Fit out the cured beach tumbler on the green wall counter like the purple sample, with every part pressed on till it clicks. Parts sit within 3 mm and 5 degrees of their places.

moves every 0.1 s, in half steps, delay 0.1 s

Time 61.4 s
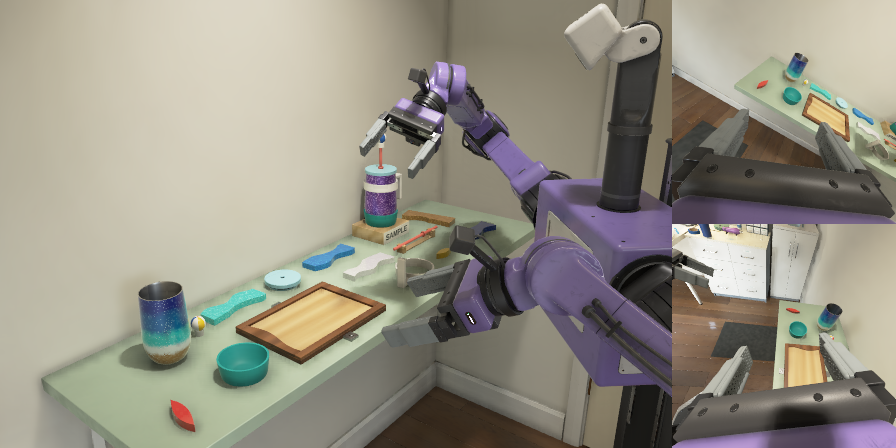C521 R524577531442554440420472552094e593587629 L522603438423544546540478589094e624618368

hold
B501500496
B505500485
B510500470
R497502504 B515499454
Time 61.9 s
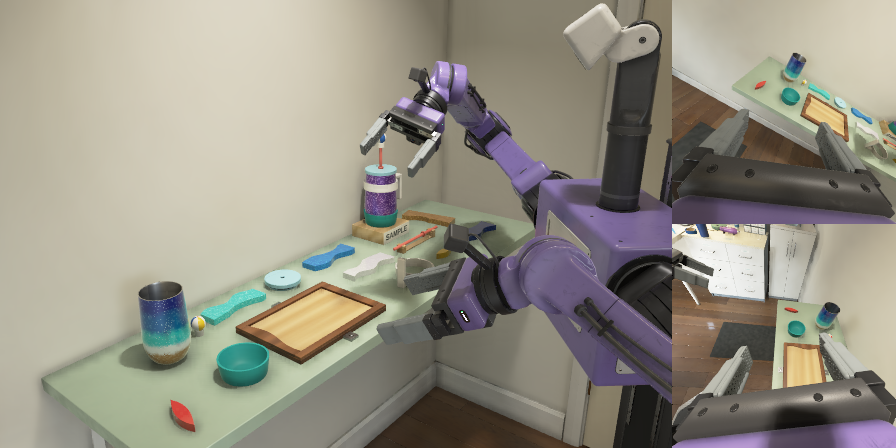C521 R524577534440554441421472554094e594587630 L520603440424544548543478588094e621618368

L496502504 B519499442
B523499433
B525498428
R501500502 L499500503 B526498423
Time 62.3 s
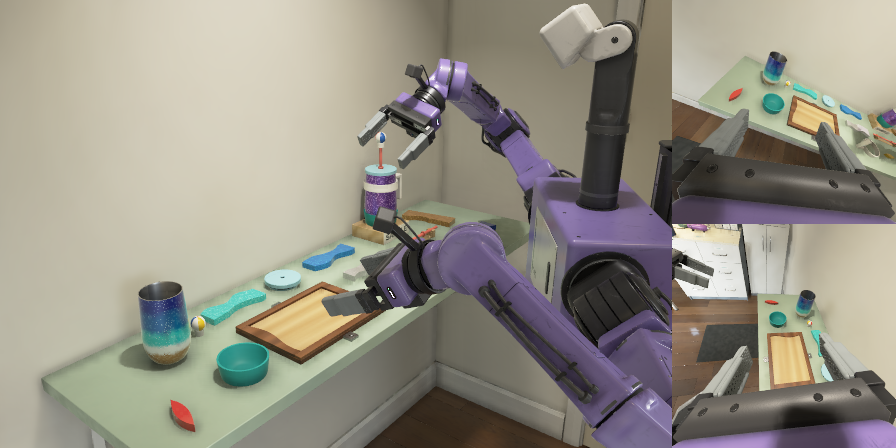C521 R523577553431554452431472567094e607587634 L503603461433544560557478579094e593618371

B525498424
B524498430
B522499437
B519499447
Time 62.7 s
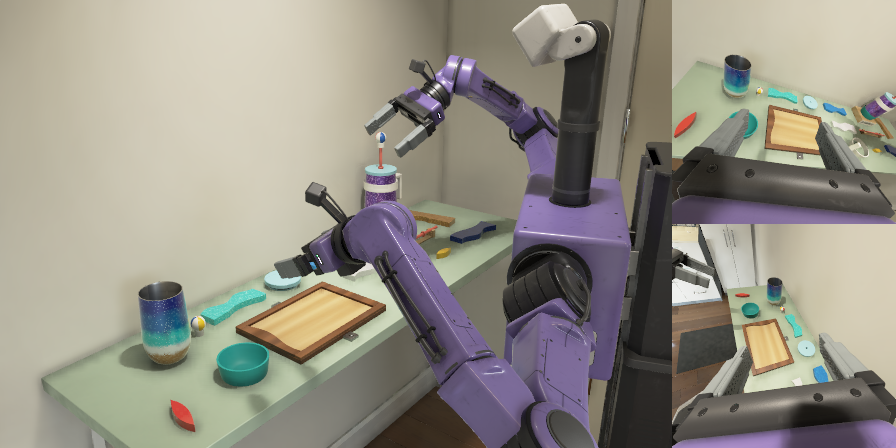C521 R526577576422554468447472580094e626588638 L487603491448545573573478565094e555617384

R499500498 B514499458
L501498497 B509500472
R501498497 L503498496
R500498496 L501498493
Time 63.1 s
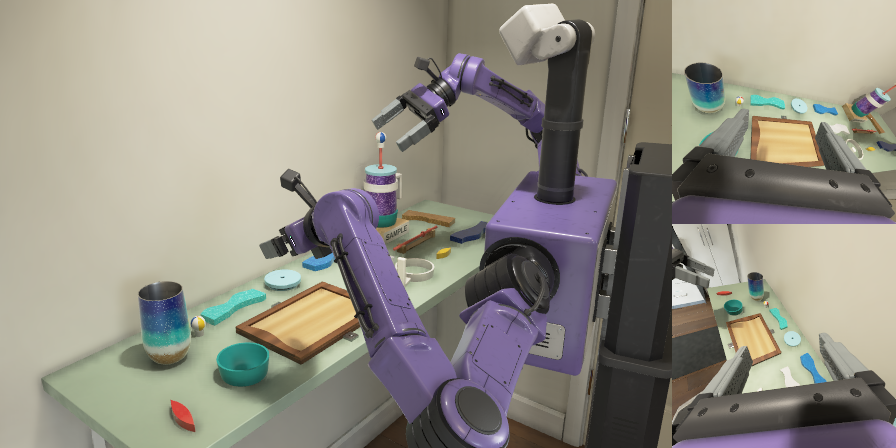C521 R529577587419554476456472585094e637588638 L481603507456545578579478557094e535617395

hold
L501500497
hold
hold
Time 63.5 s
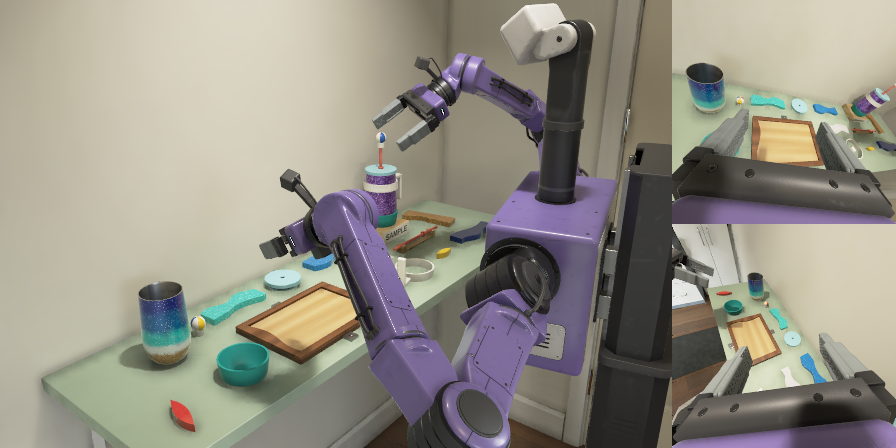C521 R529577586419554476456472585094e637587638 L481603506456544578579478557094e535618395

hold
hold
R502512499498506496460 L476510501494496496500
R505528497496514491460 L449522501486492494500
R508548494493526486460 L413536500476488487500
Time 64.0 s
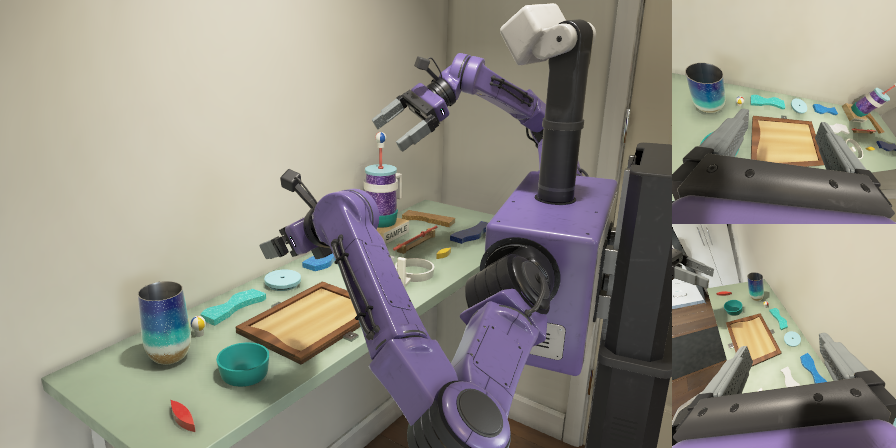C521 R529577586419554477456472585092e637587638 L481603506456545577579478558094e534617395

R511562490490534480489 L388546499468484485500
R512570488490538476500 L372552498463482483500
R514574488489540474500 L366556499460480482500
R514576488489540474500 L363558498460480482500
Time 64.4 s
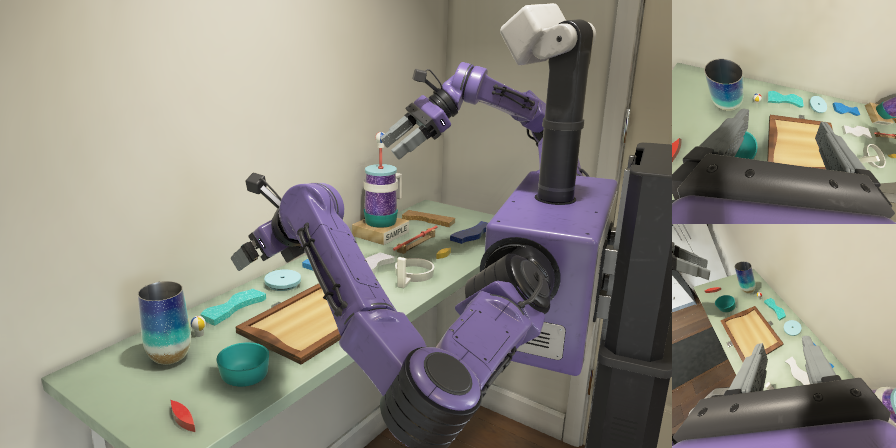C521 R531586585422561486468480593050e636586637 L465609506454559567573482566094e526607399

R517576489488540477500 L363558498460478482500
R516576488488540477500 L365556498460480482500
R518576487488542475500 L369552498461480484500
R516578488489542474500 L387544498467482487500
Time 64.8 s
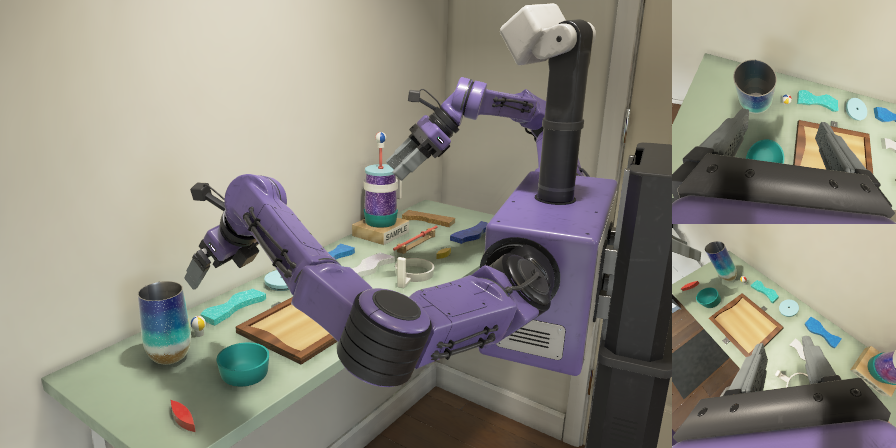C521 R533598583429570498487489598050e634582636 L444618506456576547564490576094e514594411

R518578487489542474500 L411534497473486491500
R520576486489540474500 L445520498484490495500
R521576483489540474500e458462483 L472508498
R521574483488540475500
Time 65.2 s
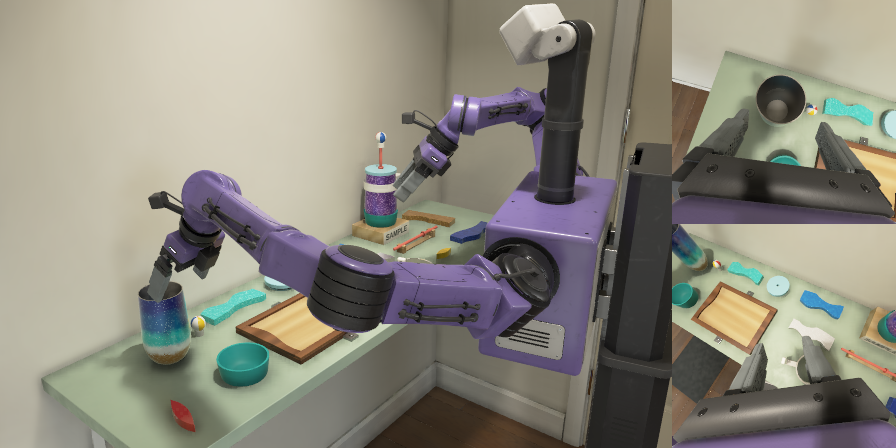C521 R535610581440580508508496600050e629575634 L428625506458585531557499582094e506586425

R519576484488542475500
R519574484488540475500
R519572484490540476500
R516560488492534479500
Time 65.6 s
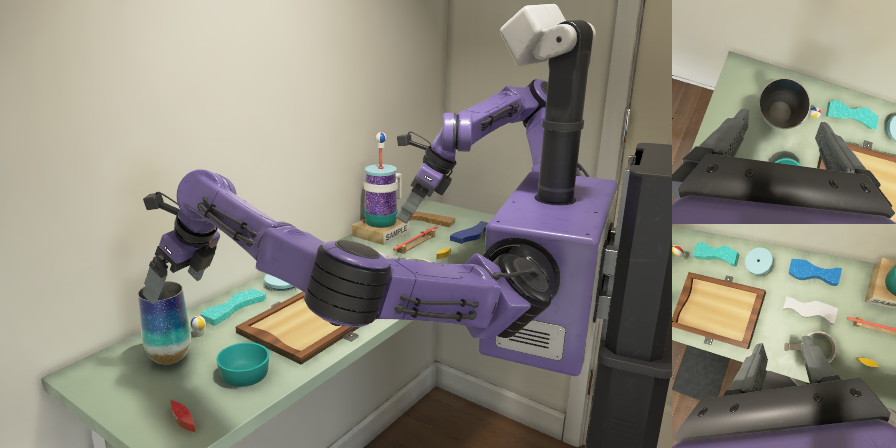C521 R538622578455588514530500595050e622569630 L427625506458586529556500583094e505586426

R513548489494526483500
R508530494495516489500
hold
hold
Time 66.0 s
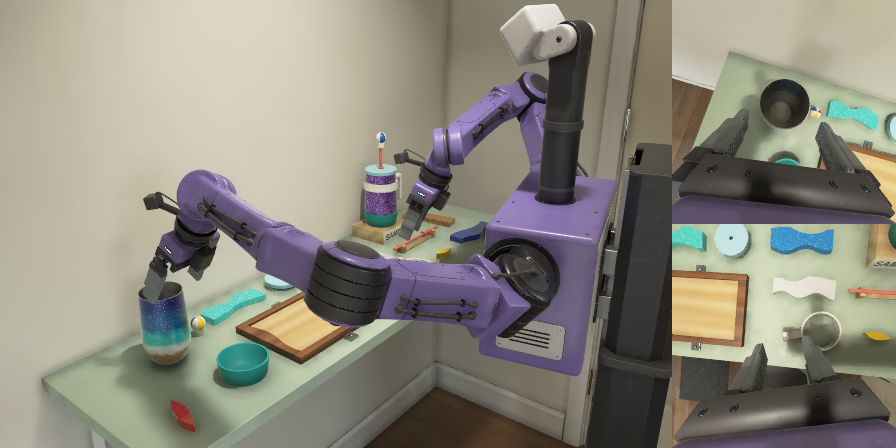C521 R541631577466592517545500589050e616565627 L427625506458586529556500583094e505586426

hold
hold
L484514508
L470530517
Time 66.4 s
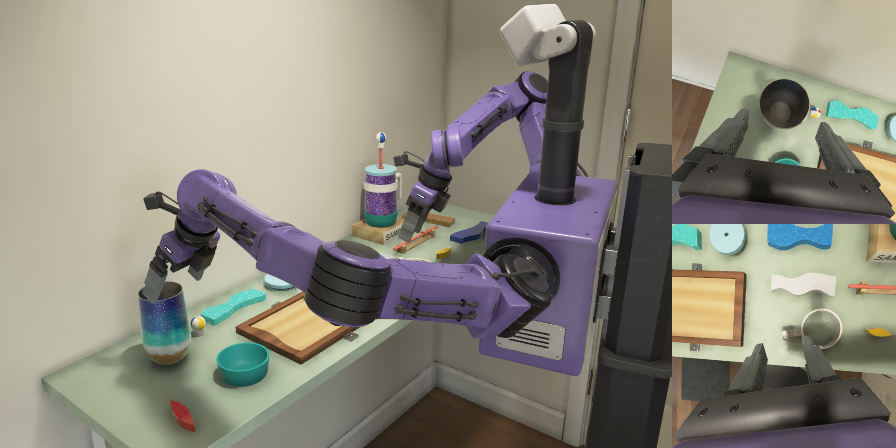C521 R541631576467593517546500589050e616565627 L427625506458586529556500583094e505586426

L461546524
L459554525
L463558525
L468556520500500500500
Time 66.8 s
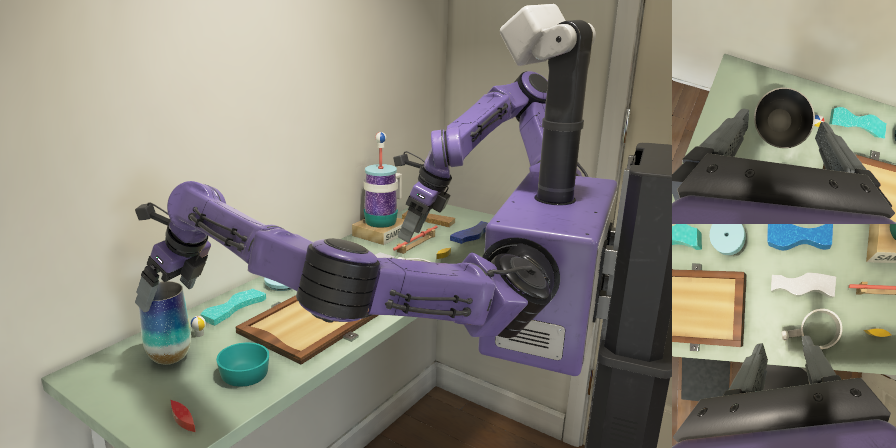C521 R541631577467593517546500589050e616565627 L421632509458586529556500583094e502587431

L475548517
L482536513
L490522507
hold
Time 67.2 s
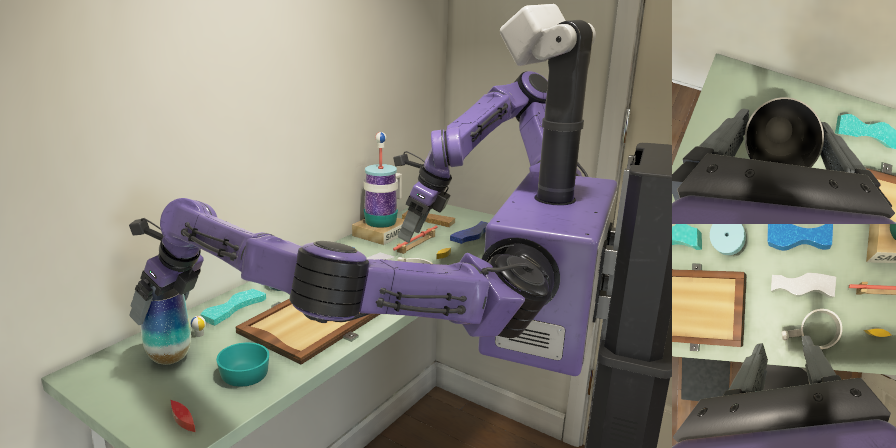C521 R541631576467593517546500589050e616565627 L417639512458586529557500582094e499590436

hold
hold
L500500500500500500460
L500500500500500500460
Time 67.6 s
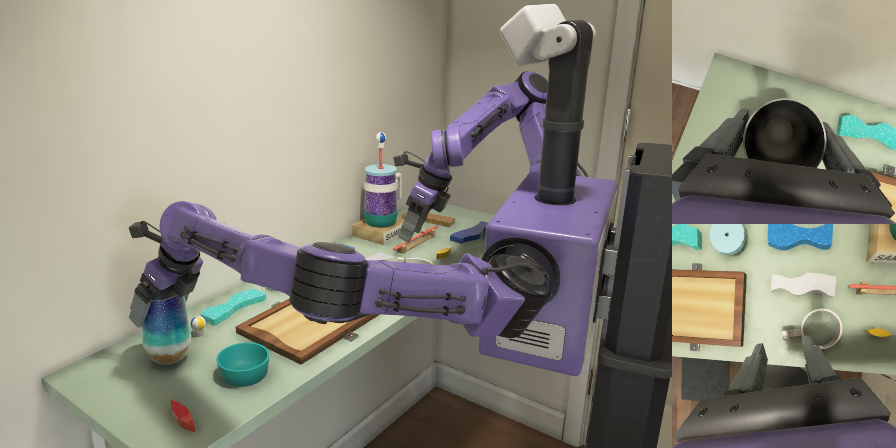C521 R541631576467593517546500589050e616565627 L417640512458586529556500583093e499590436

L500500500500500500460
L500500500500500500490
L501496502500500500490
L504478500500500500490
L513456500500496500500
L541436498500490500500
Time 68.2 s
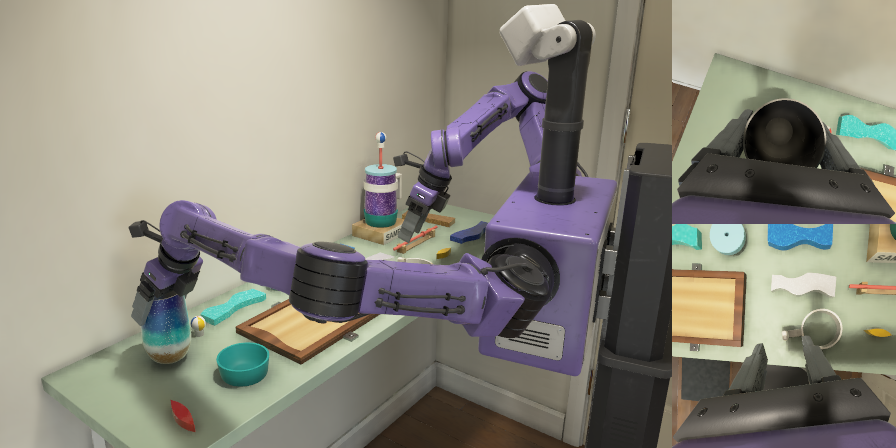C521 R541631576467593517546500589050e616565627 L417639512458586529556500583084e499590436

L575430494500482500500
L606438492500476500500
L623448491500472500500
L629458490500470500500
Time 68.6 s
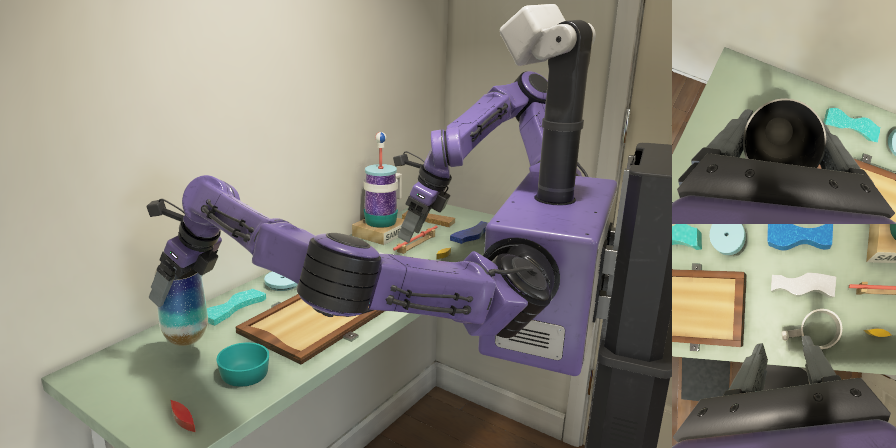C521 R541631577467593517546500589050e616565627 L428629511455586525548500587084e503585432

L633466490500470500500
L636474491499470498500
L639478492499470498500
L639482492499472498500e522488476
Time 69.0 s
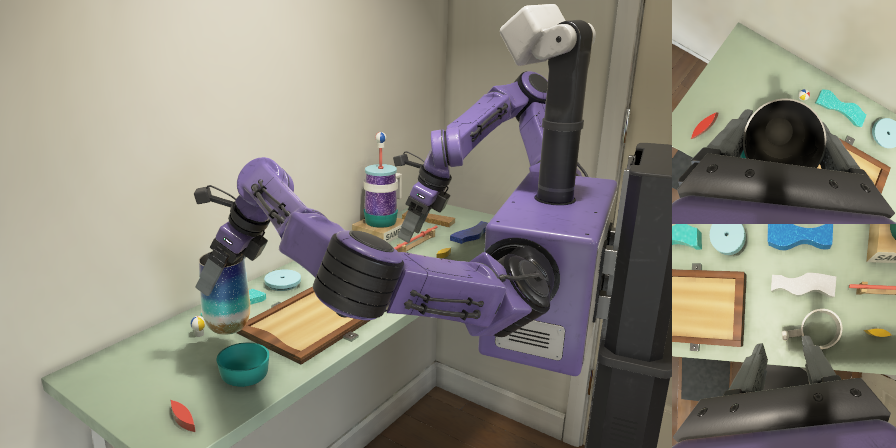C521 R541631576467593517546500589050e616565627 L449624510452586518534500594084e508582424

L632486493500474500500
L612490492500478500500
L588492492500482500500
L555496495
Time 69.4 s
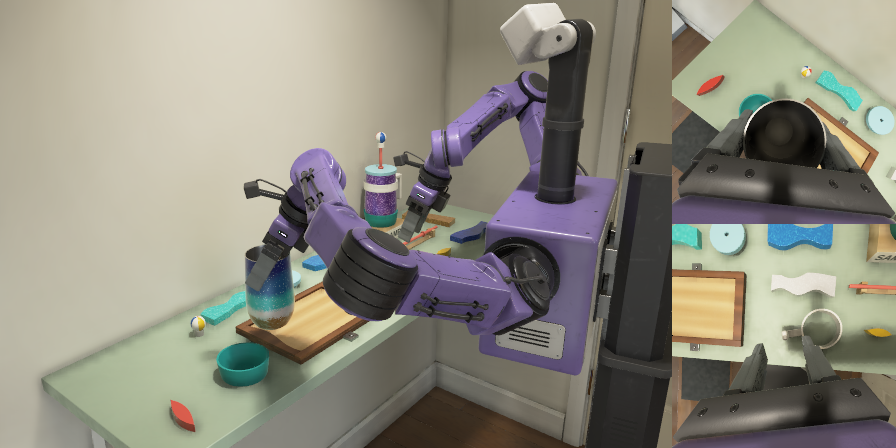C521 R541631576467593517546500589050e616564627 L469622508450586511521500598084e512580420

hold
hold
L504498500
hold
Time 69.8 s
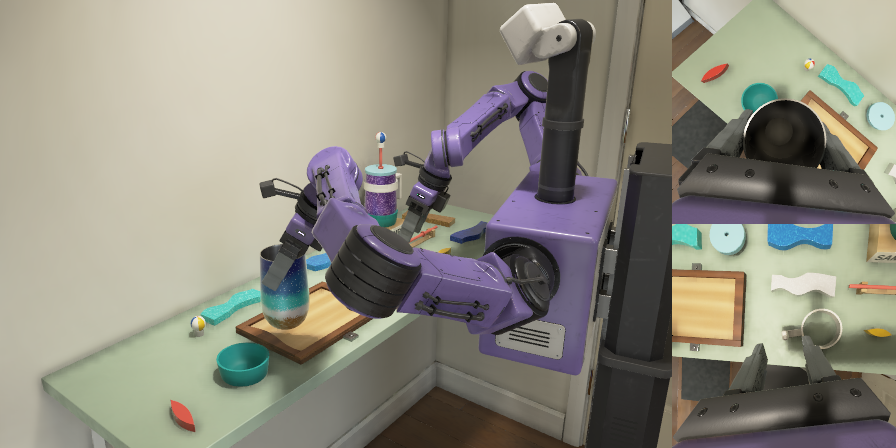C521 R541631576467593517546500589050e616564627 L474621508450586509517500599084e513579420

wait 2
L481502489
L459508476
L438514461
L426518454
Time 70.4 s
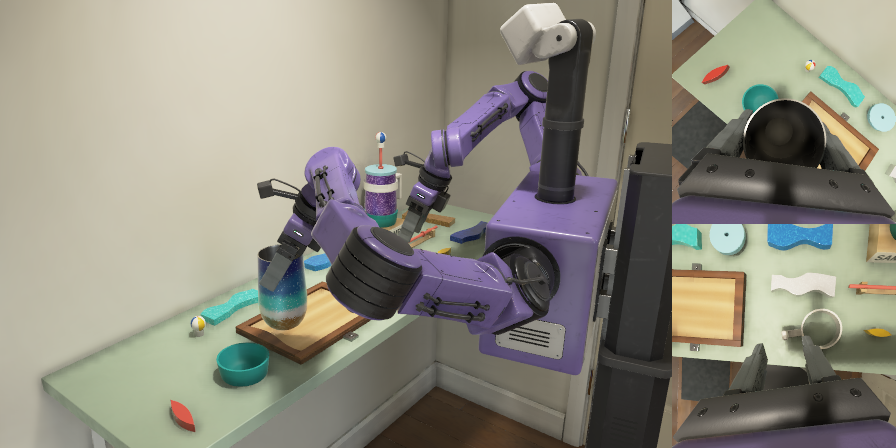C521 R541631577467593517546500589050e616564627 L472621507450586509517500598084e513580419

L422518451
L426518454
L442522464
L461526475
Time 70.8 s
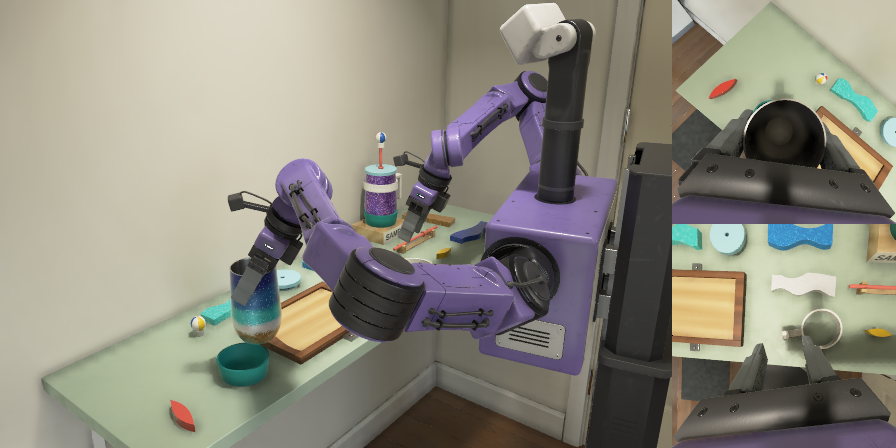C521 R541631576467593517546500589050e616564627 L460625500450586509517500598084e513585415

L478530486
L490532494
L499536498
L502540499
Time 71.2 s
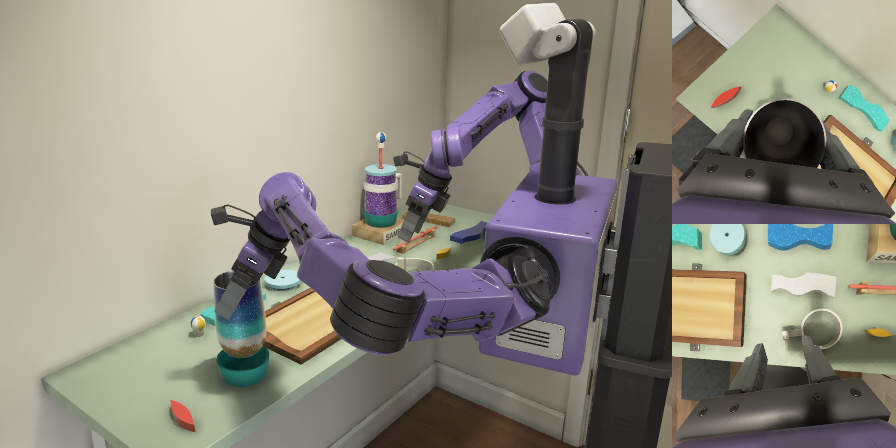C521 R541631576467593517546500589050e616564627 L454629496450586509517500599084e513588414

L502542499
L500544500
L502540499
L502536499
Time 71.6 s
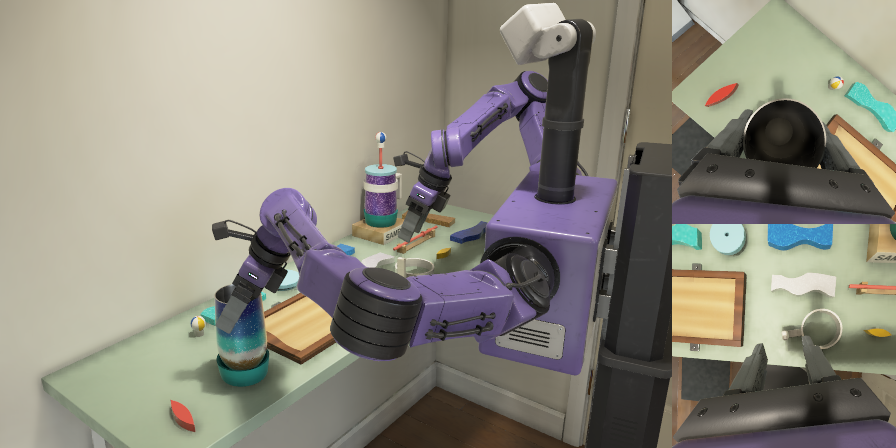C521 R541631576467593517546500589050e616564627 L454636496450586509517500599084e513590413

L502532499
L502530499
L500532500
hold
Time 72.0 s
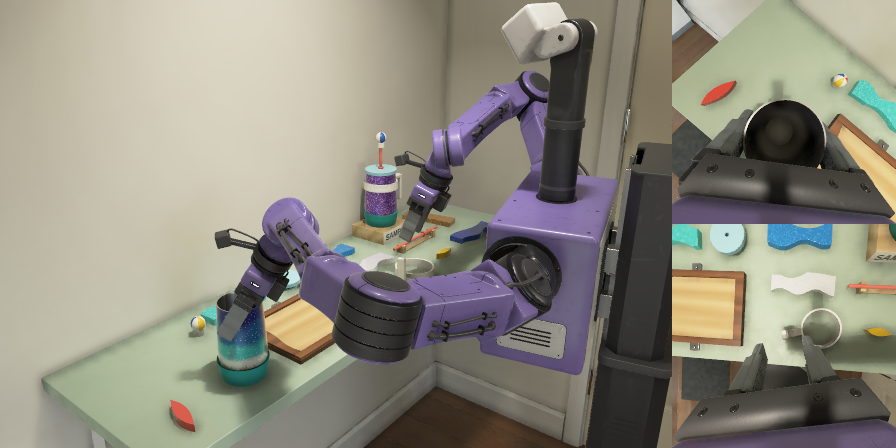C521 R541631576467593517546500589050e616564627 L455639496448585509517500598084e513591413

hold
hold
R493520499 L499514498
R489540501500502500500 L499502498
R487560502e470514503 L499498498
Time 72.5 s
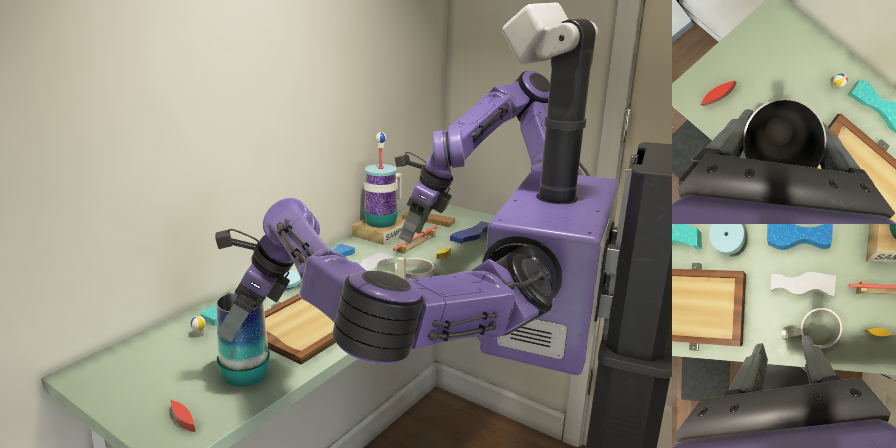C521 R541632576467593517546500589050e615564627 L455639496448585509517500598084e513591413

R486568503500504500500e462516505 L500500500498500496510
R487570504e461518506 L500500500499500498500
R485568505e461518506
R484562508e463520507
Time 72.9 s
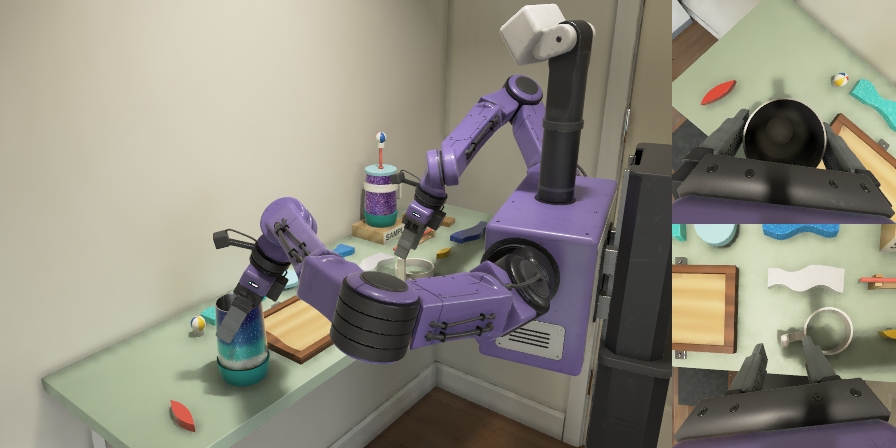C521 R539643577468593518547500588050e610567627 L455639496450586509517500598094e513591413

R482556509 L502496499
R486544507 L513476498
R489534505 L525452497
R493520504 L539426494
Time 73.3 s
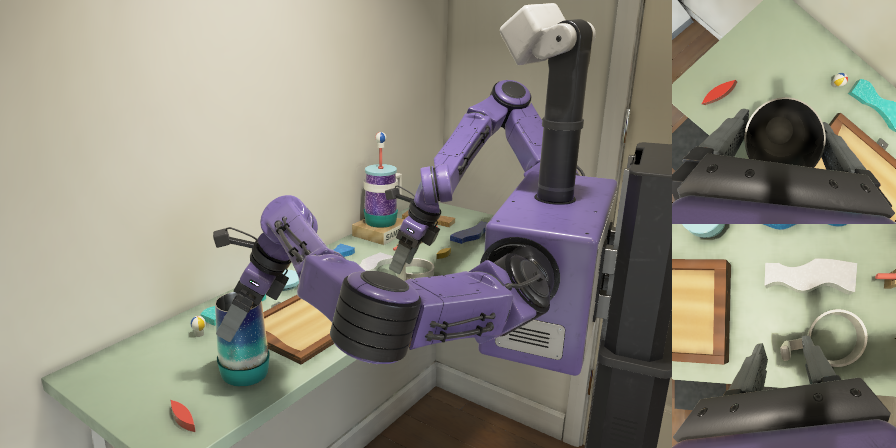C521 R536652578468593518548500588050e605569628 L455637496450586509517500598094e513591413

R496510502500500500460 L550408493
R498504501500500500460 L556402497500506504500
R500500500500500500460 L557402503502514508500
R500500500500500500485 L551418513503526514500
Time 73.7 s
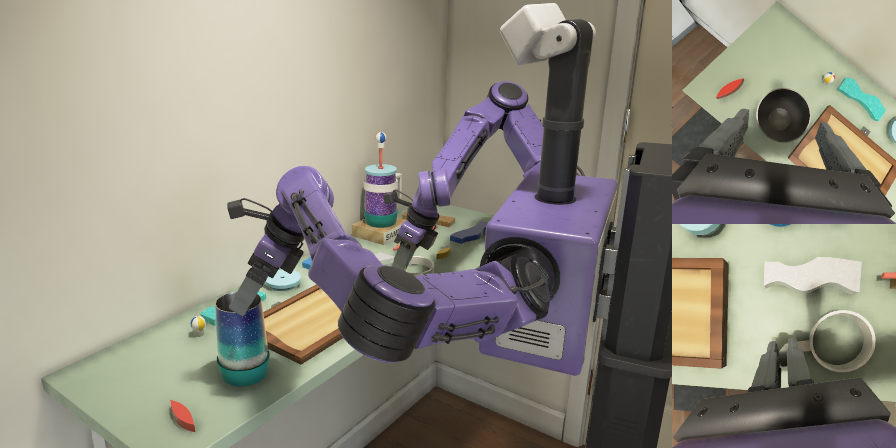C521 R535653579468593518548500588014e603570628 L463624495449585510519500598094e516588411

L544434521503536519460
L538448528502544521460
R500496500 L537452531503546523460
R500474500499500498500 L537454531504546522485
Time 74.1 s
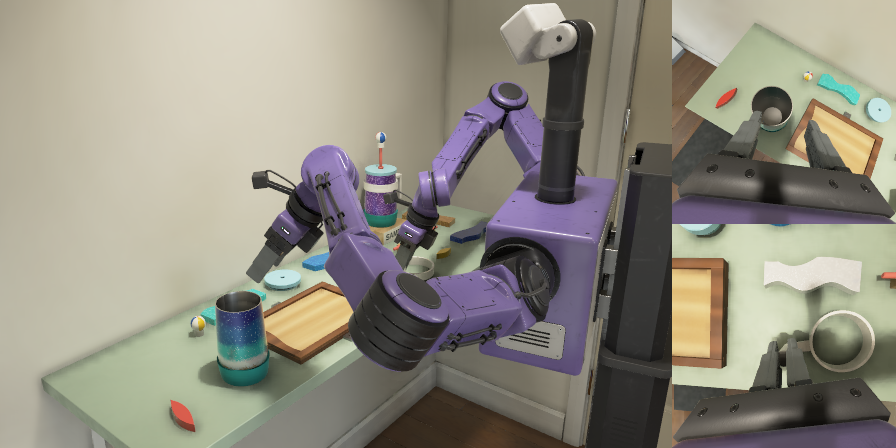C521 R535653579468593518548500588013e603570628 L470613498444580521537502593054e519589408

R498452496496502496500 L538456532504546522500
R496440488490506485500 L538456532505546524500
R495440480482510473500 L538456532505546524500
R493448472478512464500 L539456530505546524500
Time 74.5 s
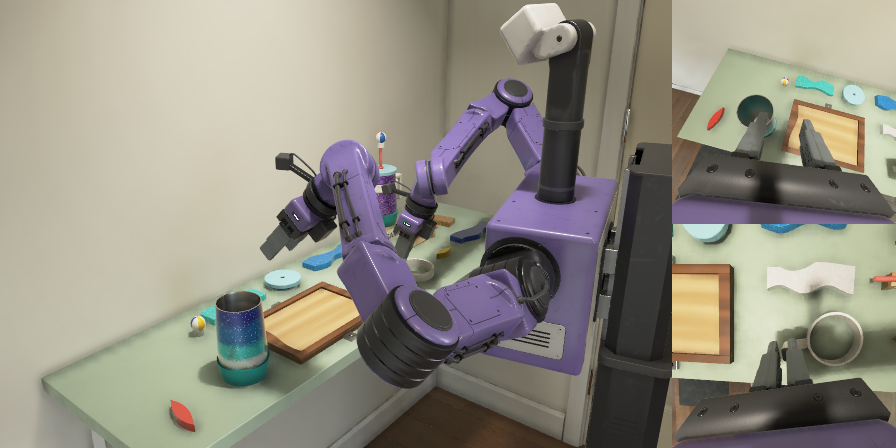C521 R535647578472595516549500587013e605568628 L476606504441572537558506581046e521593405

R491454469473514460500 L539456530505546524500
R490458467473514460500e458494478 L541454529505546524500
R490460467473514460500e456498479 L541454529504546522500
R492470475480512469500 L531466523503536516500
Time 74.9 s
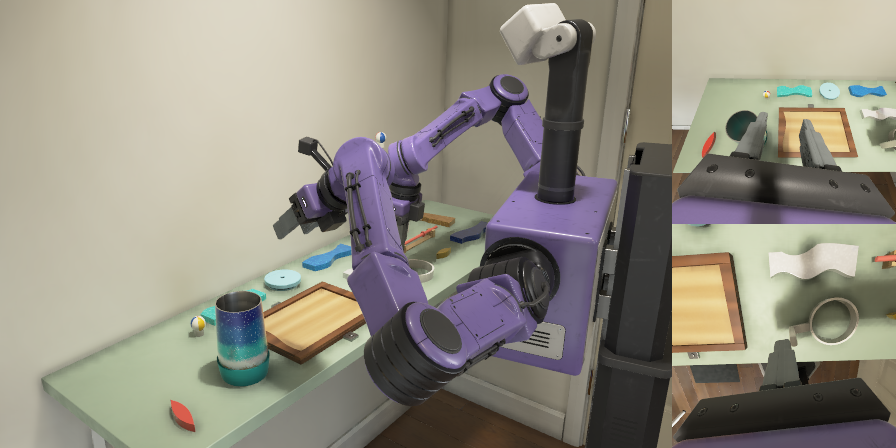C521 R534639573493600504556501583000e601566624 L482599508444563554575513564046e523596402

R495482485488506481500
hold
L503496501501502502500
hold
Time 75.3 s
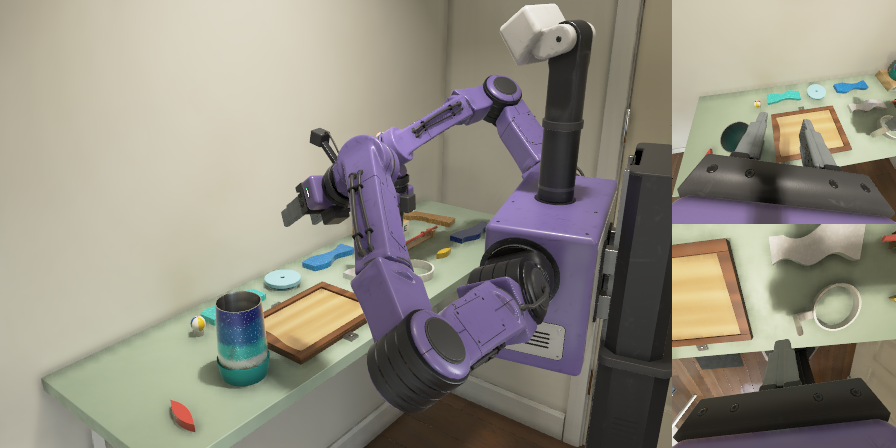C521 R533636571504600497559500581000e597565622 L485596510447559561582516555046e524598401

hold
R500500500501500502540
R502498504505498506540
R506496508510496515540
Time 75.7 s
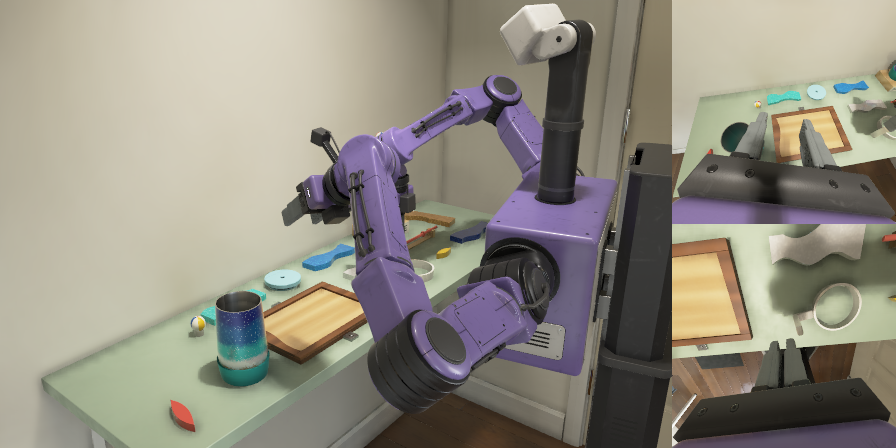C521 R533636571504600497559500581025e596565622 L485595510447559561582517555046e524598401

R510492515518494527500
R514490520522492536500
R515488522527490540500
R515488522527490540500
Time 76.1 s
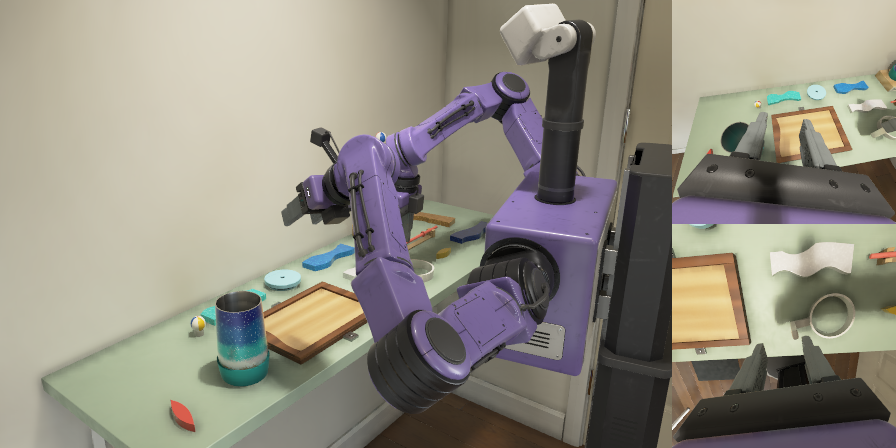C521 R534635573490599506556501583049e601564623 L485595510447559561582517555046e524598401

R512488519524492535500
R510490515519494529500
R506494508512496519500
R503496505
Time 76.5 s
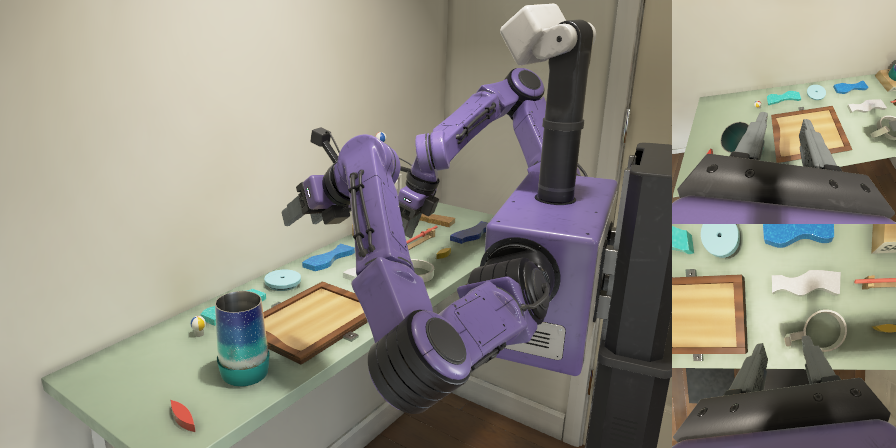C521 R536634576471594518552500585049e609562624 L485595510447559561582517555046e524598401

hold
hold
hold
R505524497e490510507 L507490505502508504500
R509546496500498500500 L516480510503516510500
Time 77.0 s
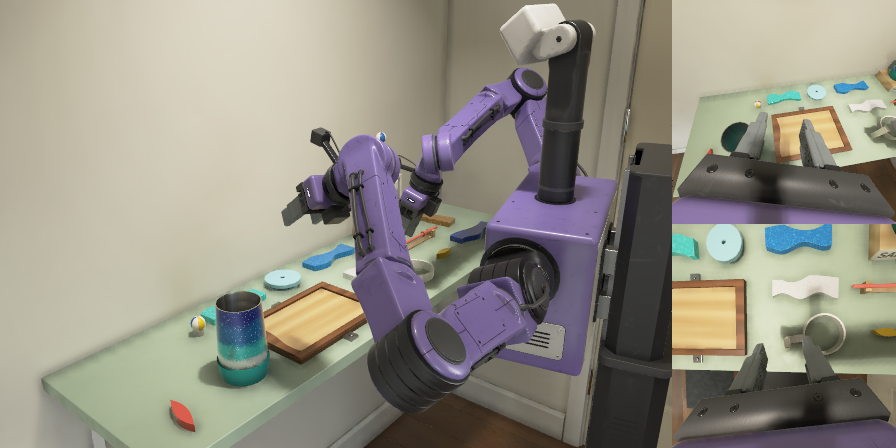C521 R536633576468593519552500586049e611562624 L485595510447559561582517555046e524598401

R507568496 L529466517506526517500
R503576501 L537458522506534521500
R494576505500498500500 L543450523508538525500
R488572508 L545448524508540525500
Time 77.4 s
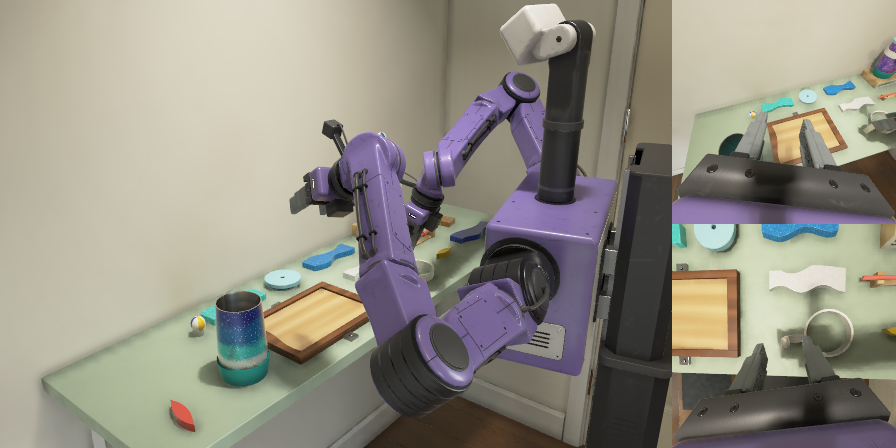C521 R537643576468593519551500586049e608564625 L489590513451553569587523544046e525600401

R485558510 L546446526509542527500
R487542509 L548446525509542527500
R491524504500500500500 L550446524509544527500
R496512502500500500460 L551446522511542526500
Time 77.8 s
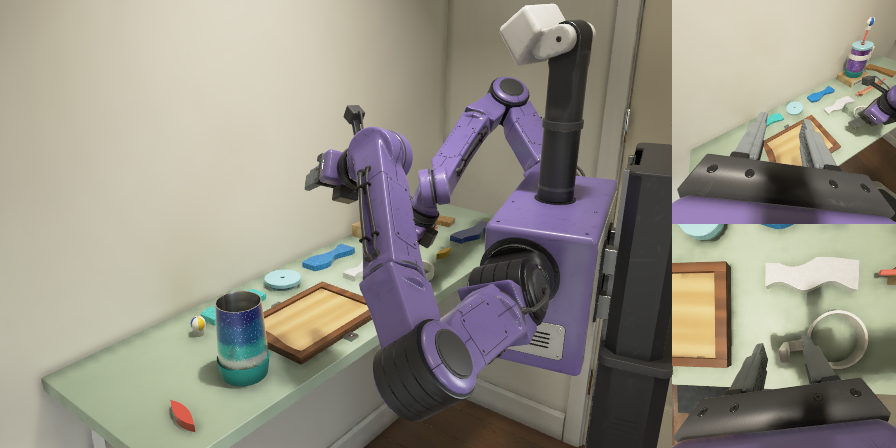C521 R535652577468593519550500586049e602567626 L497582517461543581591534525046e526601400

R498504501500500500460 L551446522510542524500
R500500500500500500468 L551448522510542524500
L551448522509544527500
L550448520509544527500
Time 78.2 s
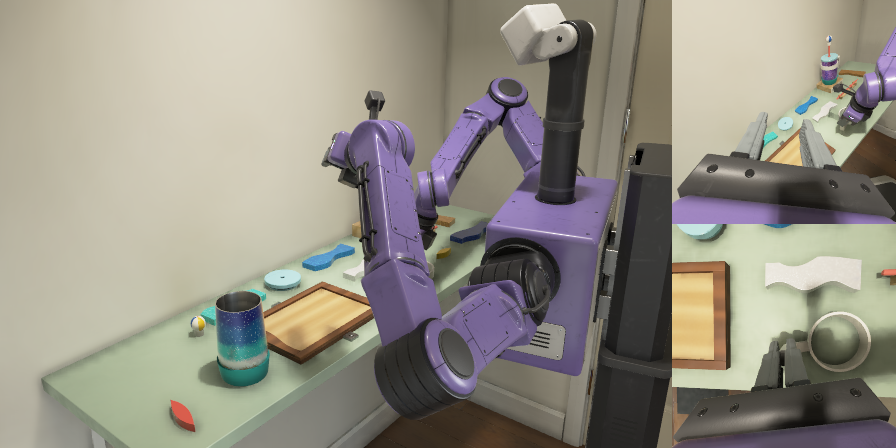C521 R535653577468593519550500586010e602568626 L505574520476535591589546506046e526600400

L550448520509542527500e489486510
R500498500 L552448519509542527500
R500478500498500496500 L552448519510542524500
R499452498496502493500e516492501 L550450515510542524500
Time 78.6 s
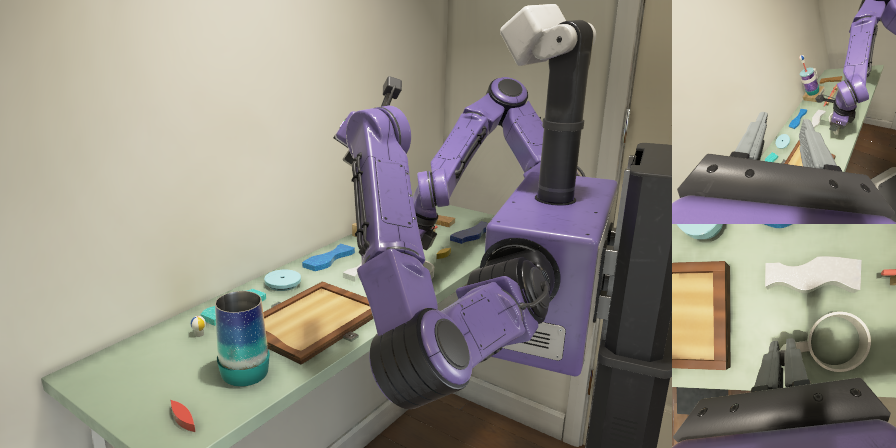C521 R535653577468593519550500586010e602568626 L513566523493528596580559489046e525597401

R497434490490506485500 L544456512508536521500
R496430482482510473500 L536466509506528517500
R495436476478512464500 L523480506504518512500
R493442472473514460500
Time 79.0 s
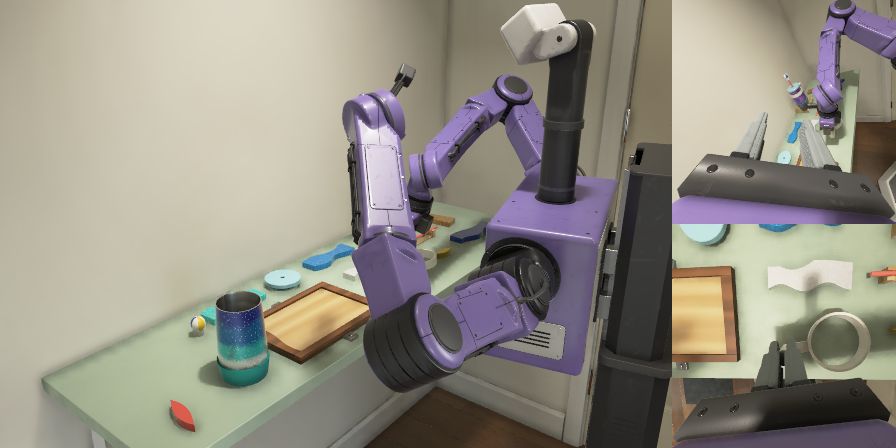C521 R534644576477596514553500585010e604566625 L520559525508525597570568477046e523594403

R494446470472514458500
R494448470472514458500
R494448470472514458500
R492446470472514458500
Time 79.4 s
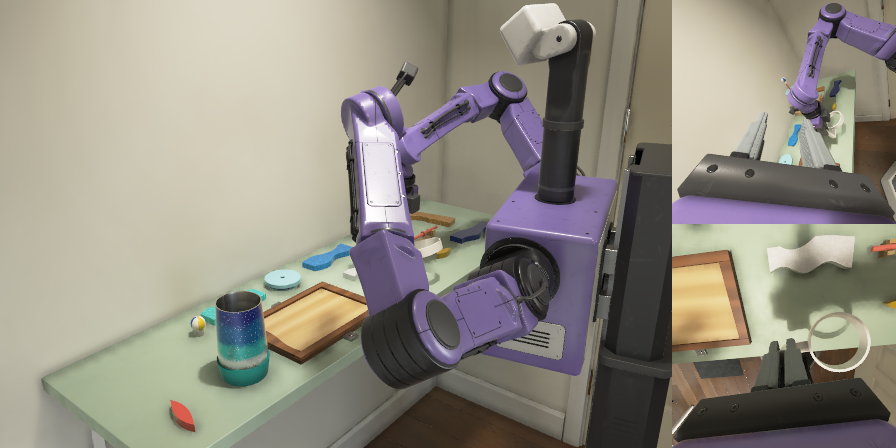C521 R533635572500600501560499580010e599564622 L521558525510524597568569476046e522593404

R492446470472514458500
R492446470472516458500
R492446470472516458500
R492444470474516457500
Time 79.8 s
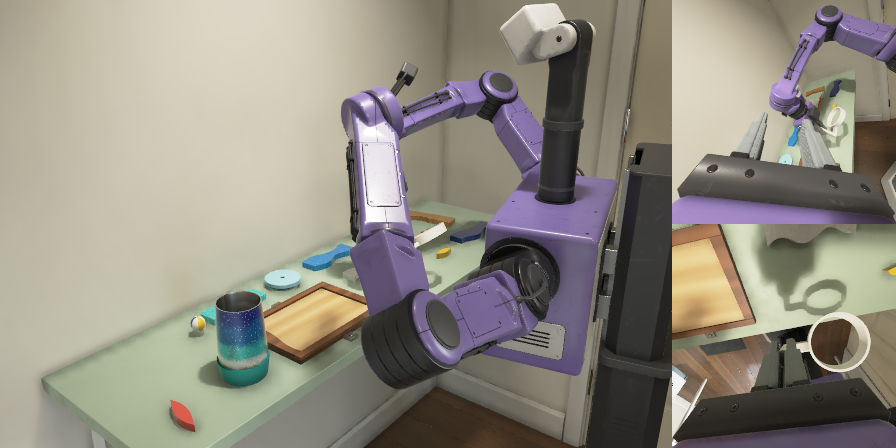C521 R532627567522596485566496575010e593562618 L521558525510524597568569476046e522593404

R492442470474514457500
R492442470472514458500
R490442471472514458500
R490440471472516458500
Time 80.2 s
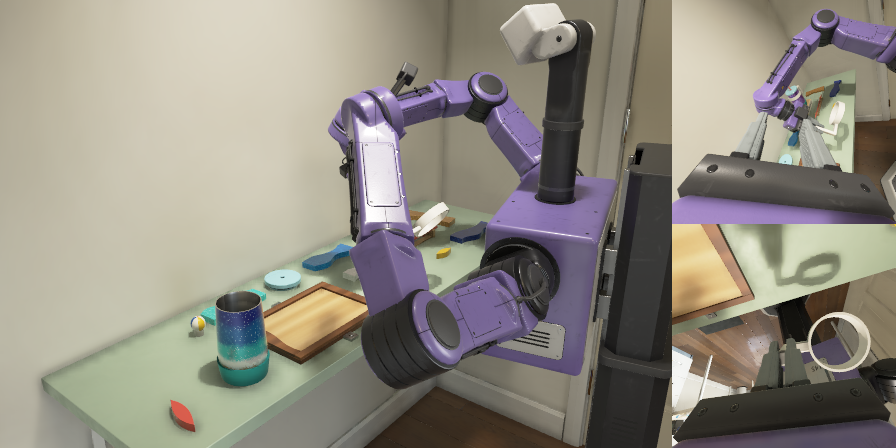C521 R531617563541586469570491571010e586562612 L521558525510524597568569476046e522593404

R490440471472516458500
R490440471472514458500
R489440472472514458500
R489440472472514458500
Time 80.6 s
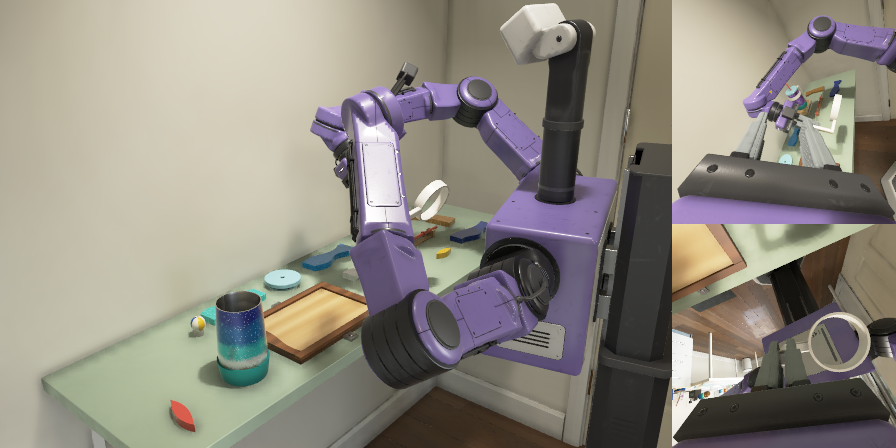C521 R529608558556569454573485566010e579564608 L521558525510524597568569476046e522593404

R487438473474516457500
R486438471474516457500
R487438473473516455500
R487436473472514456500
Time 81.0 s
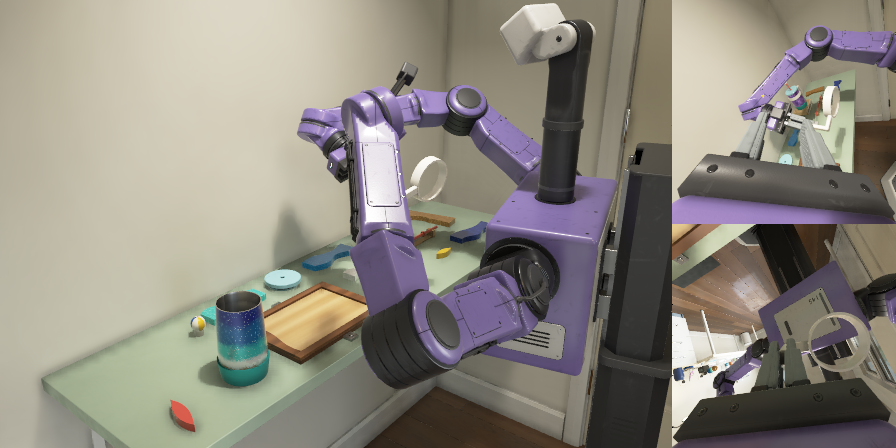C521 R527598554565548440575478563010e574569606 L521558525510524597568569476046e522593404

R485436474472514456500
R483436475472514456500
R483436475472516456500
R483434475472516456500
